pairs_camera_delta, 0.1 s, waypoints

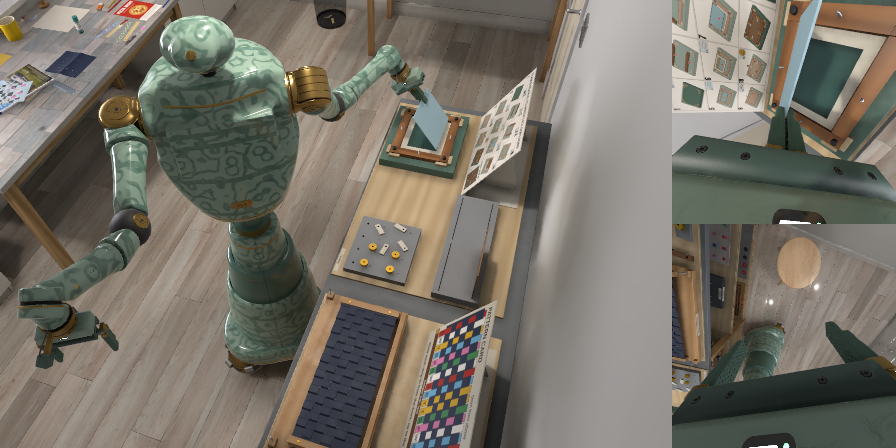R -547 277 1232, 6 61 79, -98 19 -7, 110. L 311 -440 1997, 64 57 51, -71 20 67, 1. Base. Camera 1510, -6 -62 -79

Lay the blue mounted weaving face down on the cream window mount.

R: position x=+0 y=+0 z=+0 rotation rx=-0.3 ry=-0.2 rz=+0.3 | L: position x=+6 y=+13 z=+13 rotation rx=+0.1 ry=-0.1 rz=+0.1 grip=-1 | base forward=+0 left=+0 turn_left=+0.0
